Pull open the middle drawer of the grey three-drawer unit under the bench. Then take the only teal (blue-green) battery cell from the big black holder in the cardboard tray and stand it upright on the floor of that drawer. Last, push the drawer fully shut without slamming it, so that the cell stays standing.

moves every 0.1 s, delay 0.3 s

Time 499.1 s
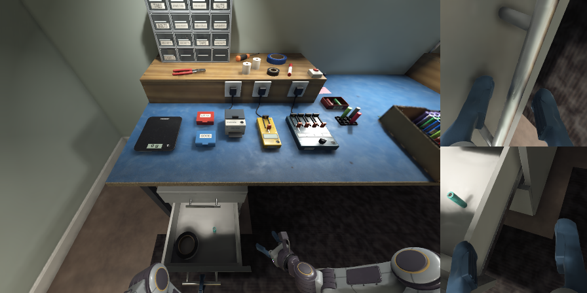C550 R550684276463568563586500551072e604597248 L482723242499565576501576435036e452644242 E500550

hold
L500500500500500500464
hold
hold
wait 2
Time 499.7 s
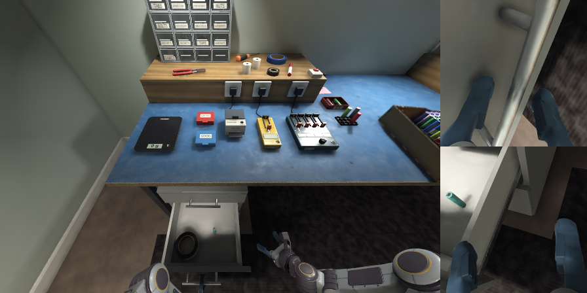C550 R550684276463568563586500551072e605597247 L482723242499565576501576435034e452644242 E500550

hold
hold
R500500499
hold
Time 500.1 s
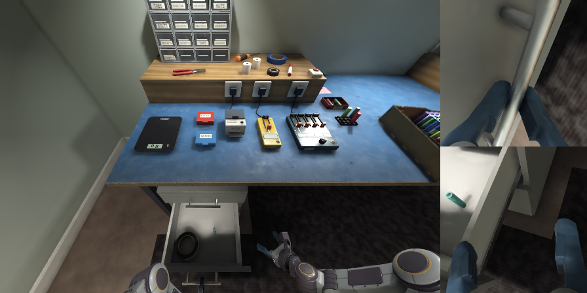C550 R550684276463568563586500551072e605597247 L482723242499565576501576435005e452644242 E500550

hold
L500500501
L500500504
L500500510
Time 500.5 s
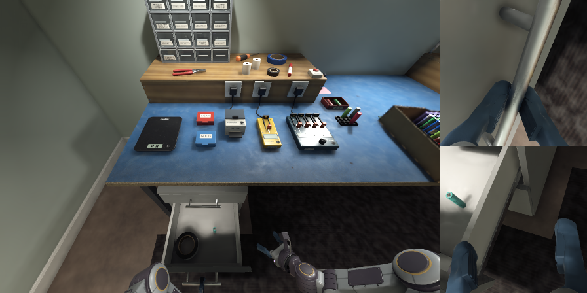C550 R550684276463568563586500551072e605597247 L482723242499565576501576435005e452644242 E500550

L500500519
L500500531
L500500541
L500500548
